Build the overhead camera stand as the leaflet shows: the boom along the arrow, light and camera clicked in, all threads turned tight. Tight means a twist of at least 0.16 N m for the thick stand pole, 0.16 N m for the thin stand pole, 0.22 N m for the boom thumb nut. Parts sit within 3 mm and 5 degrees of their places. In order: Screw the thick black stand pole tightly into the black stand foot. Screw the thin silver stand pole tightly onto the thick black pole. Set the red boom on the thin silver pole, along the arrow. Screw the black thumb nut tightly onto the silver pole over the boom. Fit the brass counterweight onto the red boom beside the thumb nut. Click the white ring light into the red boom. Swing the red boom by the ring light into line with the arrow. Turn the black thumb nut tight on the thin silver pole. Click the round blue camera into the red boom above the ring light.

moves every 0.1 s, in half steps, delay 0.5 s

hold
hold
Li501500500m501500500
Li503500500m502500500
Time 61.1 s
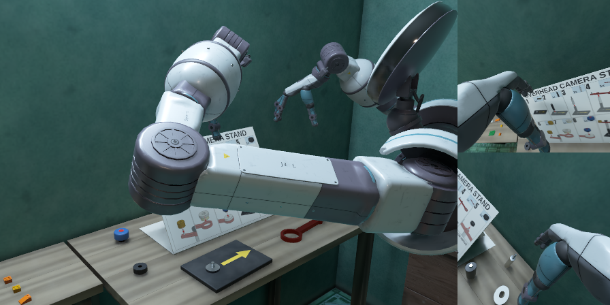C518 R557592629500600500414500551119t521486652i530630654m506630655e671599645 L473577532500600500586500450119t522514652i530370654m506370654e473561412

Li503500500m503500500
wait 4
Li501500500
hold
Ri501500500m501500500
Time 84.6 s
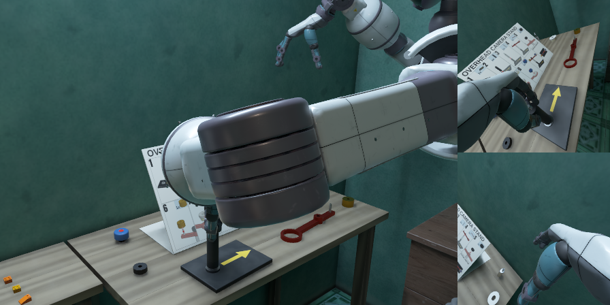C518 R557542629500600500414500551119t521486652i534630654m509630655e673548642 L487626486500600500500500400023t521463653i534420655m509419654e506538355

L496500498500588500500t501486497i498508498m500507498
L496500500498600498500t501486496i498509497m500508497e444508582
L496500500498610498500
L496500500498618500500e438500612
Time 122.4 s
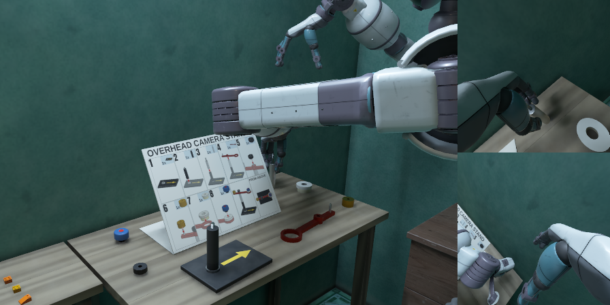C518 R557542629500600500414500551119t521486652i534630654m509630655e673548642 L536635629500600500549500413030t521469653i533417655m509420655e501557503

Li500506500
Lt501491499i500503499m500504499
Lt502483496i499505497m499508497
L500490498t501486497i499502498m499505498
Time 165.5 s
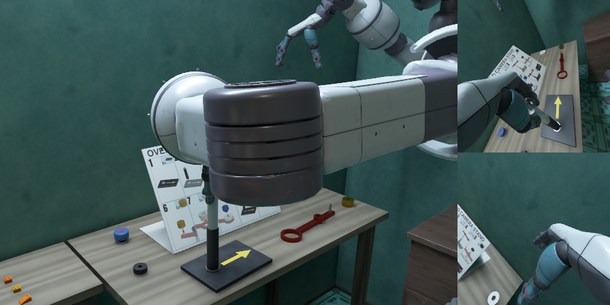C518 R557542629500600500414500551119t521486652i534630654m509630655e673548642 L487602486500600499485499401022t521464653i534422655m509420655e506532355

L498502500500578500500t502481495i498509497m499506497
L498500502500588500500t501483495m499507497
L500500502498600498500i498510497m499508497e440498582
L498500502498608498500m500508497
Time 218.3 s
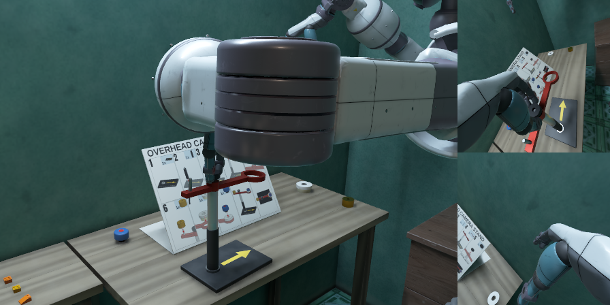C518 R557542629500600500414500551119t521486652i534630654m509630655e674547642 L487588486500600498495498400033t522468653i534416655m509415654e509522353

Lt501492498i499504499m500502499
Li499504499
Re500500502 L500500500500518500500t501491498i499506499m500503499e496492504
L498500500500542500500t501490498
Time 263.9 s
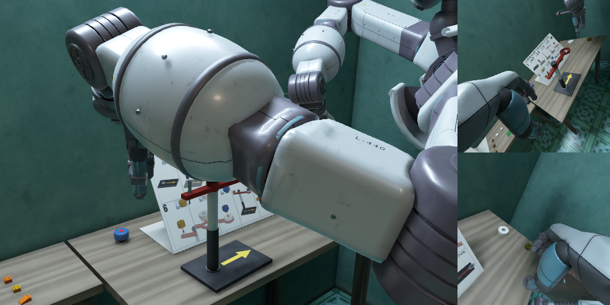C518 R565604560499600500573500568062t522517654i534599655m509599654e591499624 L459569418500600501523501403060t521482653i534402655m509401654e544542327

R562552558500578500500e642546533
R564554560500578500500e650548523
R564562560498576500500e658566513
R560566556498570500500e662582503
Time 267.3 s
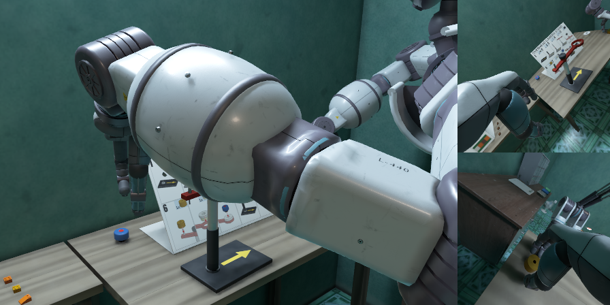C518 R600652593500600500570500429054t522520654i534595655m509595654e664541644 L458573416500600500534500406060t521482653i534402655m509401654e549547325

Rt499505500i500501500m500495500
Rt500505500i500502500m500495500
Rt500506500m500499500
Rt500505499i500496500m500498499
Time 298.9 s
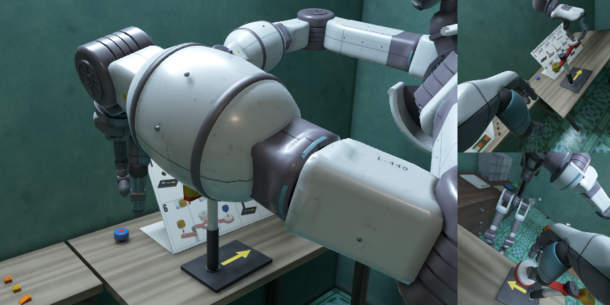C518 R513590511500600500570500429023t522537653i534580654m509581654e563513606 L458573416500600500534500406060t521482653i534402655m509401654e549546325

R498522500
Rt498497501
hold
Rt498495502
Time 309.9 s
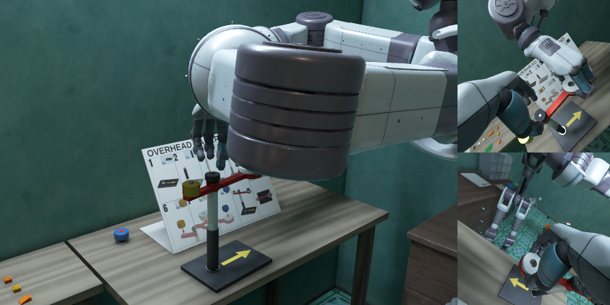C518 R511594513500600500570500429053t521521653i533594655m509594654e563516606 L487580486500600500550500413054t521479653i534405655m509405654e512523349

hold
R500498500t500512498i500493499m500492498
R500496500
hold
R500496500
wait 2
R502498500t502516498i499492499m499491498
R502500500t502516497m499490497
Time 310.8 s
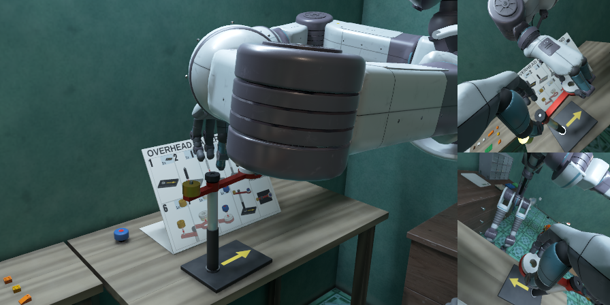C518 R511593513500600500570500429049t521523653i534592655m509593655e563516606 L487580486500600500550500413054t521479653i534405655m509405654e512523349

R502500498500502500500t502517497
R504500496500504500500i499492498 L500500500
R506500496500506500500
R506500494500506502500
R506500494500506502500
R506500494500506500500
R506500494500506500500
R506500494500506500500
R504500496500504500500
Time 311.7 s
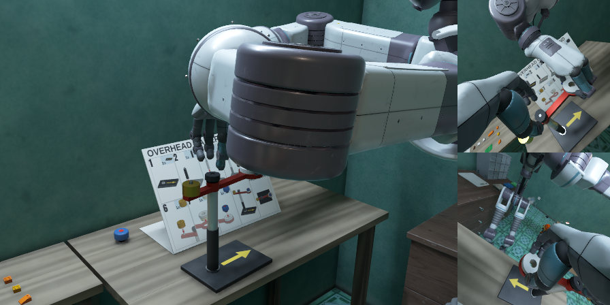C518 R512594512500600500569500427049t521523653i534591654m509593654e563516607 L487580486500600500550500413054t521479653i534405655m509405654e512523349

hold
hold
R502500496500502500500 L500512498
R504500496500504500500 L500526498
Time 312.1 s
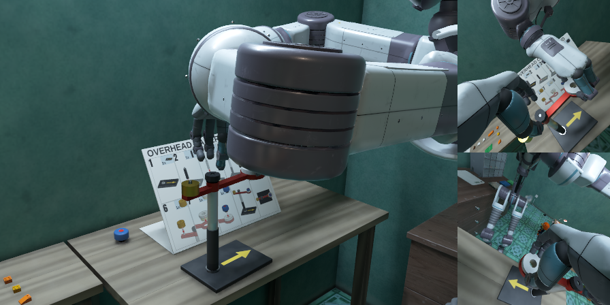C518 R513594511500600500566500425049t521523653i534591654m509592654e564515608 L487580486500600500550500413054t521479653i534405655m509405654e512523349

R504500496500504500500 L502538498
R504498496500504500500 L502538500
L500532500
R502500496 L500522500
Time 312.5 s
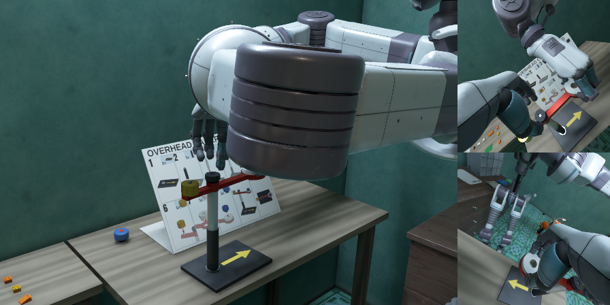C518 R513594511500600500564500424049t521522653i534591654m509592654e565515608 L487580486500600500550500413054t521479653i534405655m509405654e512523349

hold
hold
hold
Lt500497500i500504500m500503500
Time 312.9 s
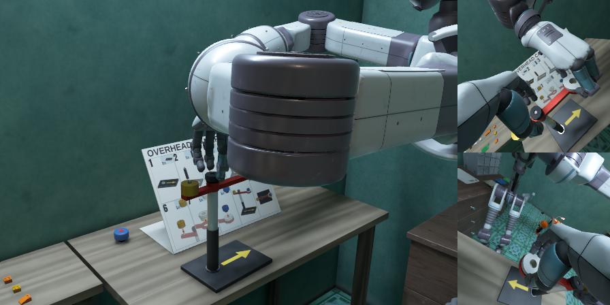C518 R513594511500600500563500422049t521522653i534591654m509592654e565515609 L487587486500600500550499413054t521479653i534405655m509405654e512524349

Lt500495500i500505500m500504500
Li500505500m500504500
Lt500496500i500505500m500504500
Lt500496500i500505500m500504500
Lt500496500i500505500m500504500
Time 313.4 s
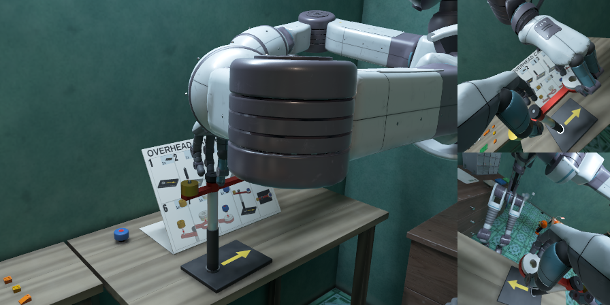C518 R513594510500600500562500422049t521522653i534591654m509592654e565515609 L487589486500600500550500413054t521479653i534405655m509405654e512525349

Lt500496500i500505500m500504500
Lt500496500i500505500m500504500
Lt500496500i500505500m500504500
Lt500495500i500505500m500504500
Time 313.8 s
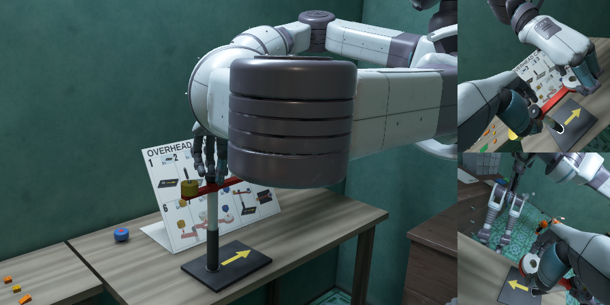C518 R513594510500600500562500422049t521522653i534591654m509592654e565515609 L487589486500600500550500413044t521474653i534411655m509410654e512525349

Lt500495500i500501500m500504500
Lt499500500m500501501
Lt500494498i499504498m500502499
Lt501489497i499508498m500504498
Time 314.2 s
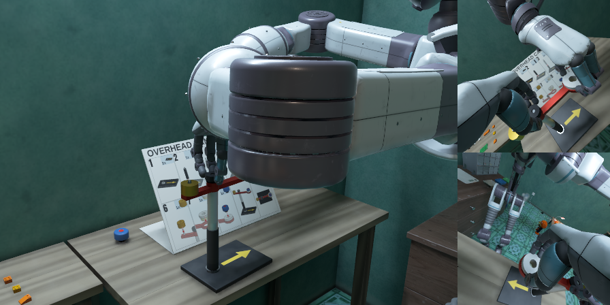C518 R513594510500600500562500422049t521522653i534591654m509592654e565515609 L487589486500600500550500413033t522470653i534417655m509415654e512525349

Lt501488497m500505498
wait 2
R500500500500498500500
R498500502
R498500502500498500500
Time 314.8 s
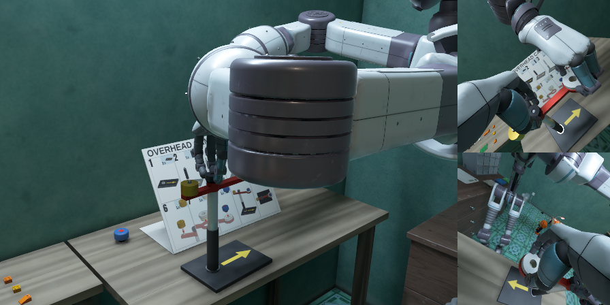C518 R513594510500600500562500422049t521522653i534591654m509592654e565515609 L487590486500600500550500413027t522466653i534420655m509418654e512525349

hold
hold
L500500500500526500500t501487497i499508498m500506498
L500500498500552500500t502481495i498511497m500508497e502498498
L500500498500566500500t501479494m500509496
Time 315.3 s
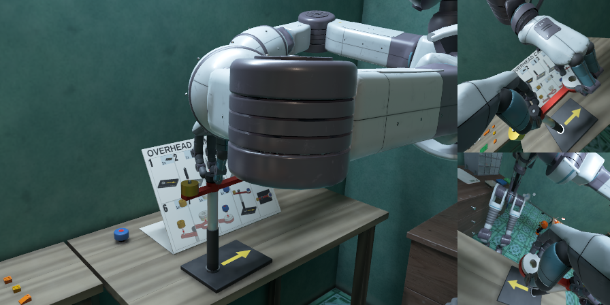C518 R513594511500600500563500423049t521522653i534591654m509592654e565515608 L487589486500600500550500413026t522466653i534420655m509418654e512525349

L500500498500568498500t498480494i498512497
R500500500 L502500498500570498500t496478493i498514496m500510496
L500500498500568498500t495476492i498516495m500510496e474486526
L500500500500546498500t494475491i498517494m500511496
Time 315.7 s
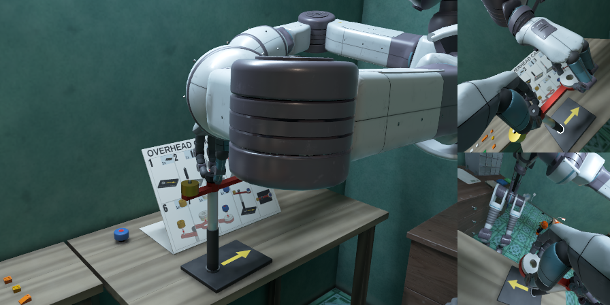C518 R513594511500600500564500423049t521522653i534591654m509592654e565515608 L487590486500600500539500408026t523466653i534421655m509419654e512525349

L502500500500520500500t492475491
L502500498500506500500t490475491
hold
Lt488475491
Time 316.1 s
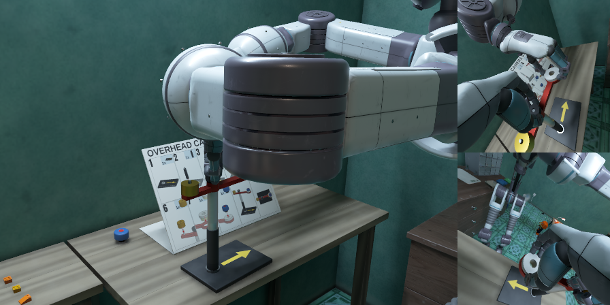C518 R513594511500600500564500423049t521522653i534591654m509592654e565515608 L487590486500600500493500400024t528464653i533420655m508420653e510525351

L502500500500508500500
L502500500498530500500
L500500500498550500500t486475491m500509497
L500500502500542498500
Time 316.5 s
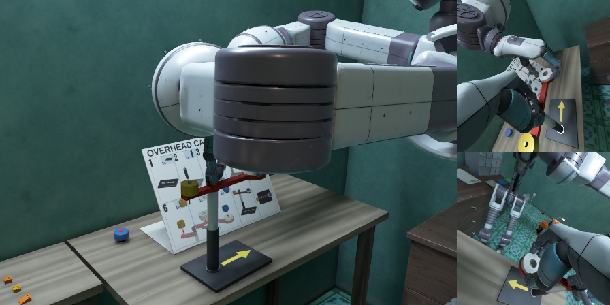C518 R513594511500600500564500423049t521523653i534591654m509593654e565515608 L487590486500600501480501402023t530463653i533419655m508421653e508523353

hold
Lt484475491
hold
L498500500500508502500
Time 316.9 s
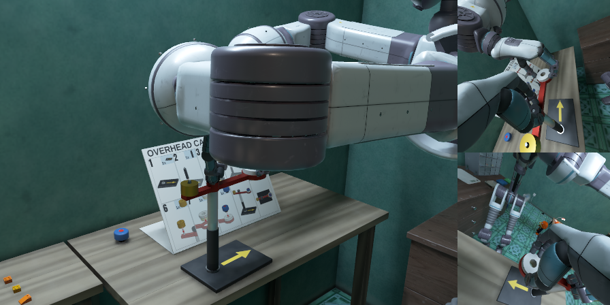C518 R513594511500600500564500423049t521523653i534591654m509593654e565515608 L487590486500600500469500405023t530463653i533419655m508421653e507523355

L498500500498530502500t483475490i498516495
L498500500498548500500
L498500502500540498500i498513496m502511496e474492536
hold
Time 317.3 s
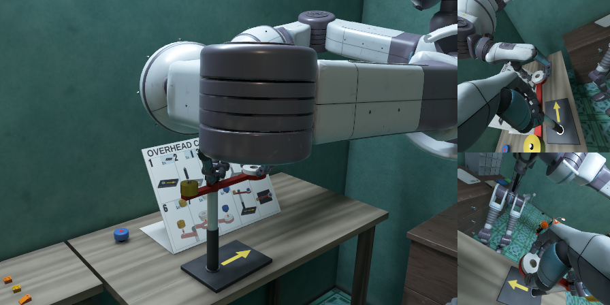C518 R513594511500600500564500423049t521523653i534591654m509592654e565515608 L487590486500600501458501409022t529463653i534420655m507421653e504523358

Rt503517497i498492499m501491498
L498500502
Rt502513498i499494499m501493498 Lt494483495i499509498m501508497
Rt500504500i500498500m500498500 Lt495494498i500503499m500503499
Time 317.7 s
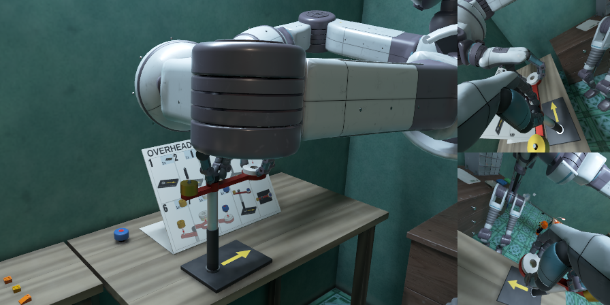C518 R513594511500600500564500423049t521523653i534591654m509593654e565515608 L487590486500600500441500419021t529463653i534423654m507420654e502523361

Rt499500500i501500500m499500500 Lt499500500i499500500m500499500
Rt500499500m499501500 Lt498501500i499499500
Ri500501500 Lt498501500
Rt500499500m500502500 Li500499500m500499500
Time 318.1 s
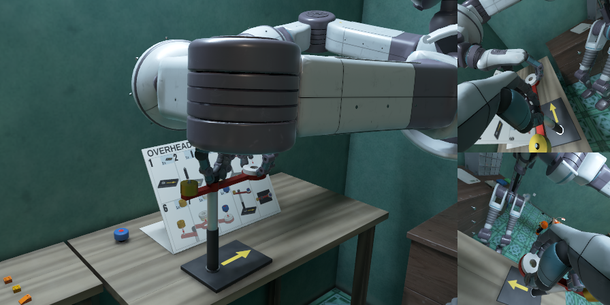C518 R513594511500600500564500423049t522523653i533592654m509593654e565515608 L487589486500600501439501421021t530463653i534423654m508419654e501522362

Rt500497500i499503500m500503500 Lt497503500i500497500m500497500
Rt500493500i500507500m500507500 Lt494508500i500491500m500492500
Rt500493500i500508500m500507500 Lt491512500i499486499m501489500
Rt500496500 Lt492510500i499490500m501493500
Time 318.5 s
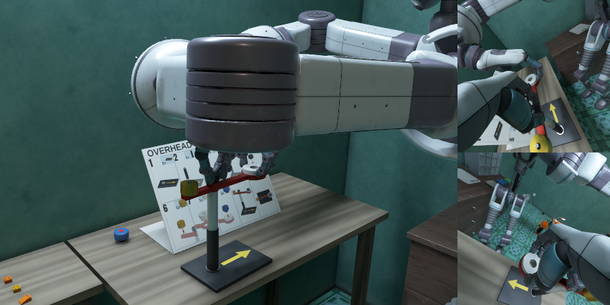C518 R513594511500600500564500423052t521521653i534593655m508593655e565515608 L487589486500600500438500422024t532464653i534421654m507418654e500522363

Lt496504500i500496500m501498500
Lt498500500m501501500
Rm501500500 Li500501500
hold
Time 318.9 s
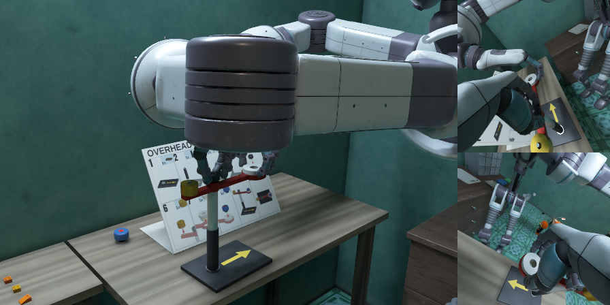C518 R513594511500600500564500423062t521516653i534598655m508599655e565515608 L487589486500600500437500422036t528470653i534415655m507412654e500522363

R500498500
hold
L500498500
hold
R500496500t500502500i500498500m500498500 L500494500t500502500i500497500m500497500
R500478500i500499500m500499500 L500476500t500506500i500494500m500494500
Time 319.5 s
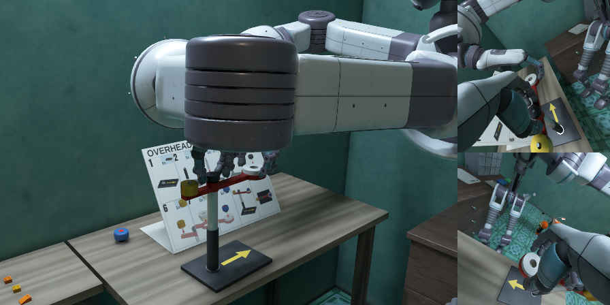C518 R513594511500600500564500423068t521514653i534602655m509602655e565515608 L487589486500600500437500422047t522476653i534408654m509408654e500522363

R500454500500502500500t500506500i500497500m500497500 L494454502t500508500i500492500m500492500
R506430508500516500500t500501500i500499500m500499500e526452512 L470442508
R514416520500532500500t500502500i500499500m500499500 L442450514500498500500
R524416542500546500500t501508499i499495500m500495499 L416478524498496500500e472480544
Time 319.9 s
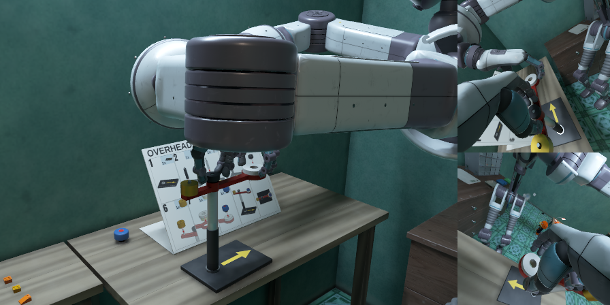C518 R513593511500600500564500423068t521514653i534602655m509602655e565515608 L487589486500600500437500422047t522476653i534409654m509408654e500522363

R532430560498556498500t500502500i500499500m500498500 L402512530498496500500e466490554
R538444574498564500500t500499500m499500500 L396534534498496500500e464500558
R542454578498568500500m500502500 L398542534500496502500e464504562
R548466580498568500500m500501500 L404550532500494502500e464512564
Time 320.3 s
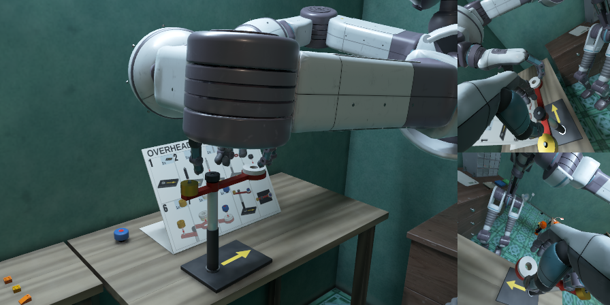C518 R513585511500600500560500420062t521517653i534599655m509600655e567510609 L485582487500600500437500422062t521483653i534401654m509401654e500520364

R550478582498566500500 L406552532500494502500e466514566
R550502582500562500500 L410560534500494502500e466520570
R542520578500556500500 L410558540500494504500e470520570
R530540554500542500500 L416570540e468530578
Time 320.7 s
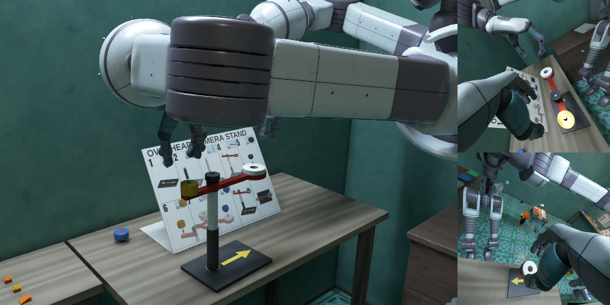C518 R519570522500600500526501404057t522520653i534598655m509597654e587498622 L466581492501600500439501421064t521484653i534400654m509400654e494518374

R514542528500528500500 L418572542500494502500e472532578
R504528508500514500500 L422576544500494502500
L428580546500494502500
L440584552500496504500
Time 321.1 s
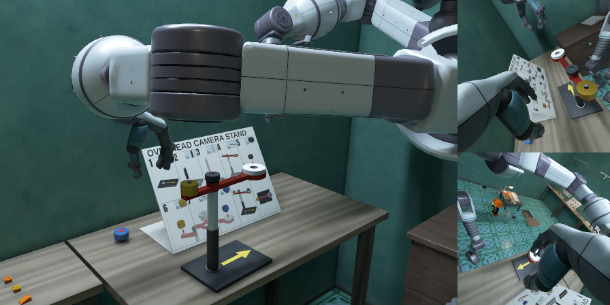C518 R529565538500600500479500402059t521518653i534598655m509598654e617492633 L447591499501600500442501419064t521484653i534400654m509400654e486521388

L452584556500494504500e486548586
L468588560e490548586
L482588562500496502500e496548580
L500580556500496502500
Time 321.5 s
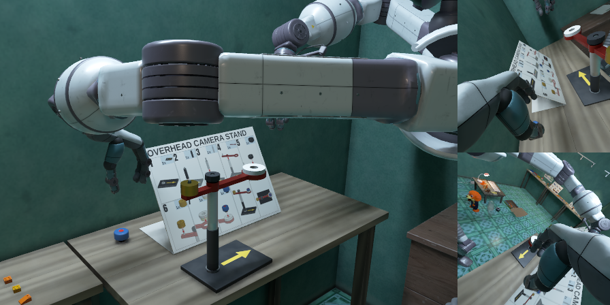C518 R534573546500600500458500409059t521518653i534598655m509598654e629493636 L430605507501600500445501416064t521484653i534400654m509400654e480528405

L508564544
L510546524
L506534508
L500522500
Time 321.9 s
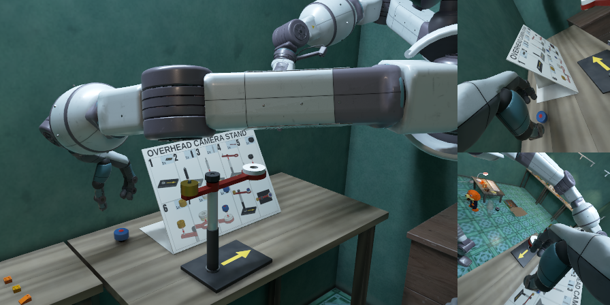C518 R533573546500600500457500410059t521518653i534598655m509598654e629493636 L419622518501600500448501414064t521484653i534400654m509400654e477538423

L500516500
L500510500
hold
L500502500
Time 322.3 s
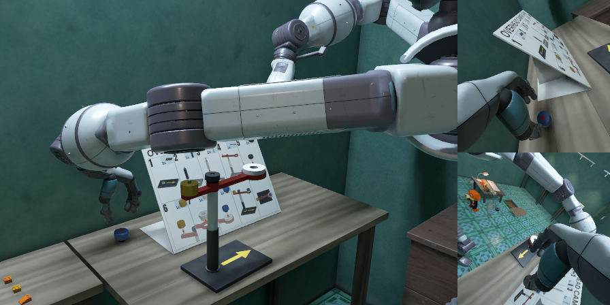C518 R533573546500600500458500409059t521518653i534598655m509598654e629493636 L420636527501600500450500414064t521484653i534400654m509400654e477546433

hold
hold
L500514496
L498526492e502508504
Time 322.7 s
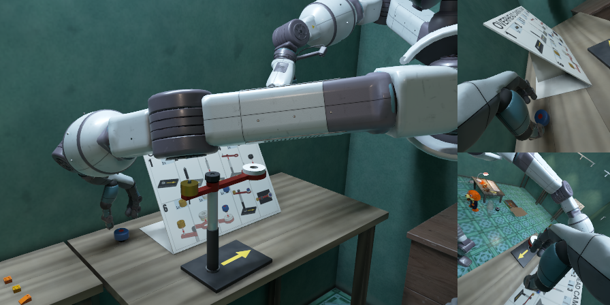C518 R533573546500600500458500409059t521518653i534598655m509598654e629493636 L420639527500600500450500414064t521484653i534400654m509400654e477549434

L500536494
L498534498
L500530500
L500520500
L500510500
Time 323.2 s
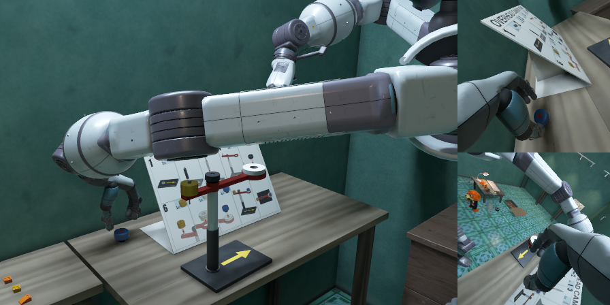C518 R533573546500600500458500409059t521518653i534598655m509598654e629493636 L420641527500600500450500414064t521484653i534400654m509400654e477549434

hold
L500502500
hold
hold
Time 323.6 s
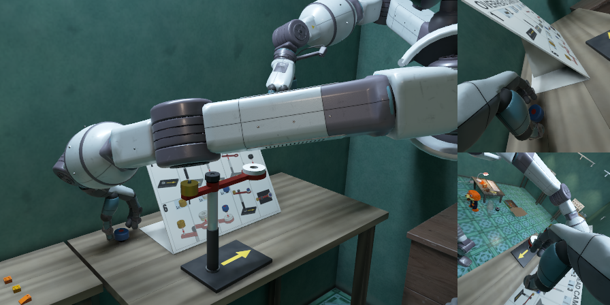C518 R533573546500600500458500409059t521518653i534598655m509598654e629493636 L420648526500600500450500414064t521484653i534400654m509400654e478553436

hold
Lt500495500i500503500m500503500
Lt500494500i500505500m500505500
hold
Lt500496500i500505500m500505500
Lt500497500i500504500m500505500
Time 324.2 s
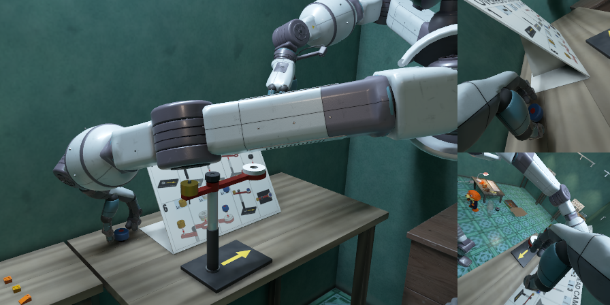C518 R533573546500600500458500409059t521518653i534598655m509598654e629493636 L420649526500600500450500414064t521484653i534400654m509400654e478554436

Lt500497500i500504500m500505500
Lt500497500i500504500m500505500
Lt500497500i500504500m500505500
Lt500497500i500504500m500505500
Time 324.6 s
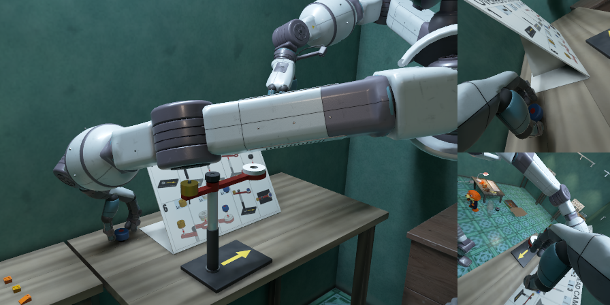C518 R533573546500600500458500409059t521518653i534598655m509598654e629493636 L420649526500600500450500414054t522478653i534405654m509405654e478554436

Lt500497500i500504500m500505500
Lt500497500i500504500m500505500
Lt500496500i500504500m500505500
Lt499501500i500504500m500500501
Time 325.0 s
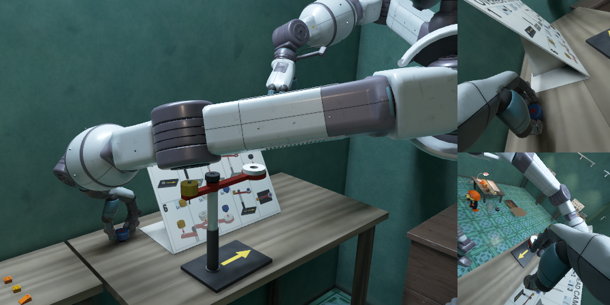C518 R533573546500600500458500409059t521518653i534598655m509598654e629493636 L420649526500600500450500414044t522475653i534410654m509411654e478554436

Li500504500m500499500
Li500504500
Li500504500
Lt500496500i500501500m500502499
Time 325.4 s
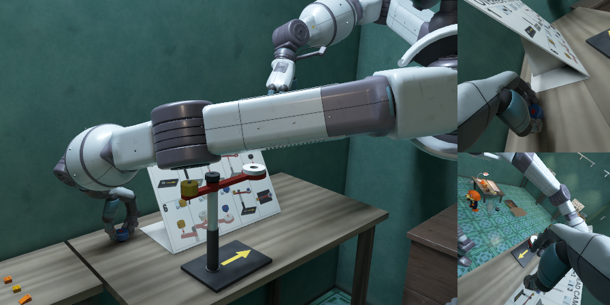C518 R533573546500600500458500409059t521518653i534598655m509598654e629493636 L420649526500600500450500414036t522472653i534415654m509417654e478554436

Lt501490498i499502499m500505498
Lt501488498i499503499m500506498
Lt501488498i499505499
L498490496t501487498i499506498m500506498
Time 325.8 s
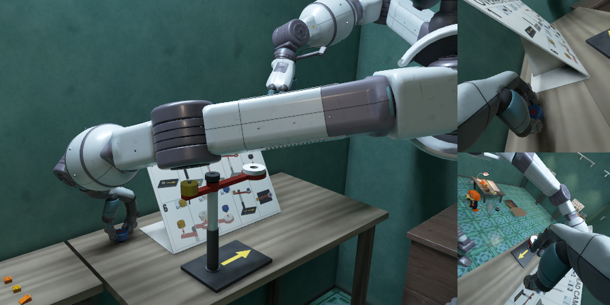C518 R533573546500600500458500409059t521518653i534598655m509598654e629493636 L420649526500600500450500414035t521474653i534420654m509416655e478554436

L494472488t501485497i499508498m499507498
L484454468500502500500e498468472
L474442440t501484497i499509498m499509498e496462458
L478434422500504500500t501483496e496460442
